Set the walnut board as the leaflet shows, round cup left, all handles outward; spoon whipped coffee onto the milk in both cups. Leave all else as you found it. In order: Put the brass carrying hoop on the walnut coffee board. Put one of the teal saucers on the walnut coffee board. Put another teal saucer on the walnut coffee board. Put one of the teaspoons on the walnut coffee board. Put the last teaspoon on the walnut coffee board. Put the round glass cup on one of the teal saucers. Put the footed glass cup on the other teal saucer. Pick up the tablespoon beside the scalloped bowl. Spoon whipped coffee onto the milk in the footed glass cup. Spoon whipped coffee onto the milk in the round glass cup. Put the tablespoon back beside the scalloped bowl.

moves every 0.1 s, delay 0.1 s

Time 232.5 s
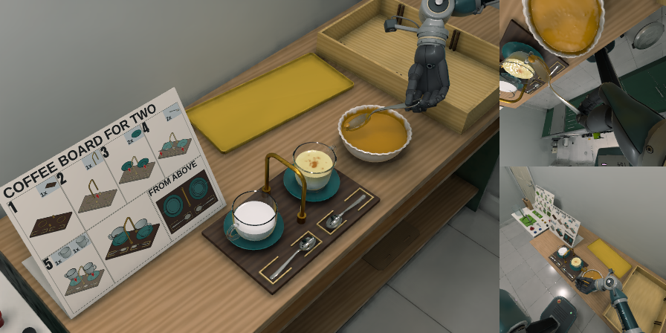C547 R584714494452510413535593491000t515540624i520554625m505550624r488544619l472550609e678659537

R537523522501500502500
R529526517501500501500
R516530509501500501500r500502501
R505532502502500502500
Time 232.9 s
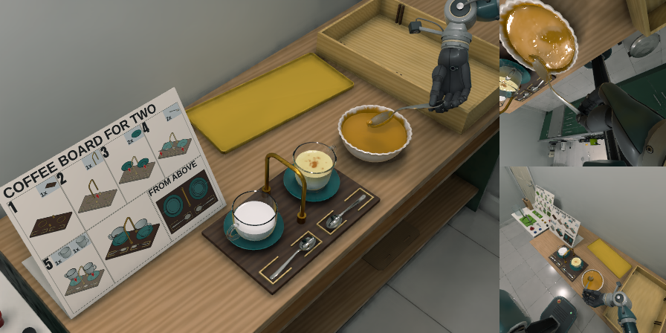C547 R600723503452510413532594493000t515540624i520554625m505550624r488545620l472550609e690661532

R500534498502500502500
R500534498502500502500
R501533498502500502500r500499499e487506505
R500531498502501502500
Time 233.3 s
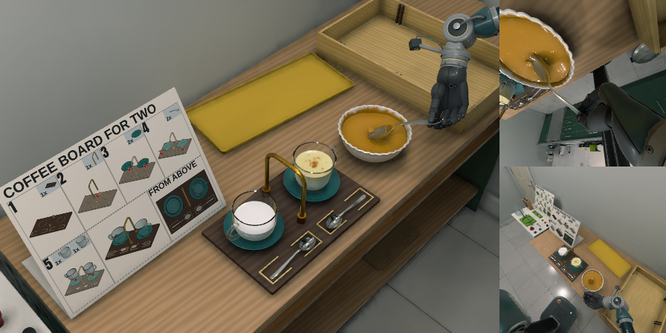C547 R601738504452510413530595495000t515540624i520554625m505550624r488546621l472550609e687665533

R499525499502501503500
R498518500503500504500
R496512502504500506500
R495508501505500507500
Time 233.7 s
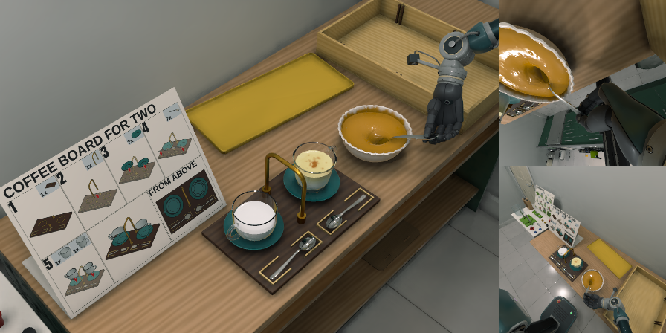C547 R601748504451510413525597497000t515540624i520554625m505550624r488545620l472550609e683667535

R497504500505501508500
R500501499506501510500
R504496497508500513500
R506492495510500515500
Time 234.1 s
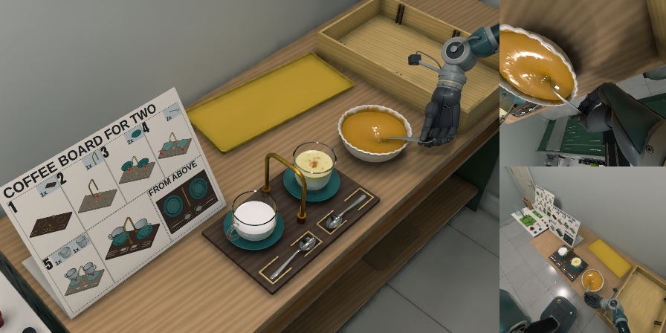C547 R599751505450510414514599504000t515541624i520554625m505550624r488545620l472550609e685668534

R508490494510500516500
R507489494509500516500
R506488495508500514500
R504487496507500512500
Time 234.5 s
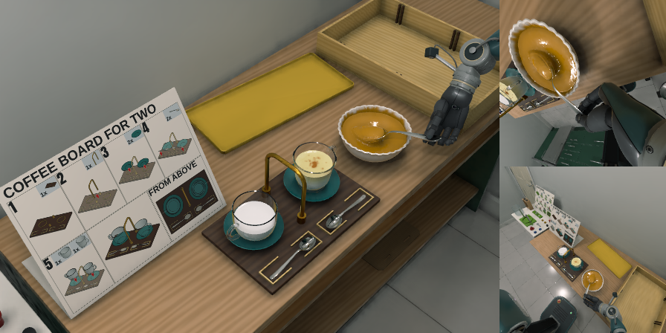C547 R602747503448511415492598517000t515541624i520555625m505550624r488545620l472550609e694666530

R503488497506500510500
R502491498504500507500
R501495498502500504500
hold
